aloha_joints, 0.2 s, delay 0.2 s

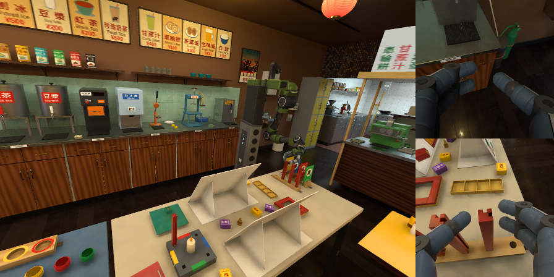R joints 83 -25 130 -47 -55 160, -66 -544 185, -85 -19 -50, -22 97 1, 33, tips 0 -25 145, 12 25 146, -12 24 147. L joints 72 13 142 30 -93 100, 263 684 410, 9 82 -56, 99 -10 1, 20, tips 0 19 145, 12 -18 147, -12 -18 146. Torso joints 659. Base. Camera -1025 -1557 722, 27 91 -31, 96 -26 7
[1.259, 0.221, 2.477, 0.524, -1.631, 1.746, 0.16, 0.000, 0.019, 0.145, 0.012, -0.018, 0.147, -0.012, -0.018, 0.146, 1.445, -0.441, 2.271, -0.820, -0.956, 2.789, 0.26, 0.000, -0.025, 0.145, 0.012, 0.025, 0.146, -0.012, 0.024, 0.147, 0.659, 0.000, 0.000, 0.000]

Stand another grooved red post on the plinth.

[1.259, 0.220, 2.477, 0.524, -1.630, 1.746, 0.16, 0.000, 0.019, 0.146, 0.012, -0.018, 0.147, -0.012, -0.018, 0.147, 1.458, -0.448, 2.215, -0.844, -0.904, 2.837, 0.15, 0.000, -0.019, 0.145, 0.012, 0.018, 0.146, -0.012, 0.016, 0.147, 0.659, 0.000, 0.000, 0.000]
